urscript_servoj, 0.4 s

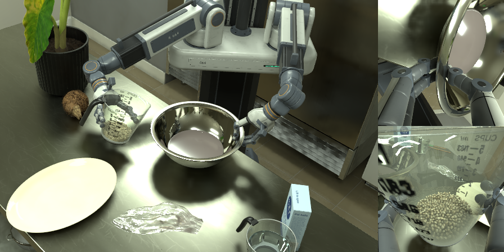R joints 57 73 76 81 -82 -32, 521 -459 117, 87 46 -19, 49 -82 29, 110, tips 0 -62 147, 12 68 148, -12 62 148. L joints -10 88 109 35 -88 89, 550 -59 83, -9 -56 -82, -14 -81 57, 0, tips 0 8 145, 12 -6 146, -12 -6 146. Torso joints 696. Camera 1806 -327 1144, -78 6 -63, 2 100 7
servoj([0.9972, 1.2821, 0.076, 1.4109, -1.4300, -0.5667]) # right
rq_move(33) # right
set_thumb([0.000, -0.062, 0.147]) # right
set_index([0.012, 0.068, 0.148]) # right
set_middle([-0.012, 0.062, 0.148]) # right
servoj([-0.1709, 1.5302, 0.109, 0.6089, -1.5306, 1.5496]) # left
rq_move(255) # left
set_thumb([0.000, 0.008, 0.145]) # left
set_index([0.012, -0.006, 0.146]) # left
set_middle([-0.012, -0.006, 0.146]) # left
set_torso([0.696])

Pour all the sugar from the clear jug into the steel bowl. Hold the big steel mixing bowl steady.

servoj([0.9593, 1.4282, 0.098, 1.3205, -1.6140, -0.6333]) # right
rq_move(63) # right
set_thumb([0.000, -0.033, 0.148]) # right
set_index([0.012, 0.047, 0.152]) # right
set_middle([-0.012, 0.041, 0.150]) # right
servoj([-0.1695, 1.5300, 0.109, 0.6123, -1.5309, 1.5483]) # left
set_thumb([0.000, -0.017, 0.130]) # left
set_index([0.012, 0.012, 0.136]) # left
set_middle([-0.012, 0.011, 0.136]) # left
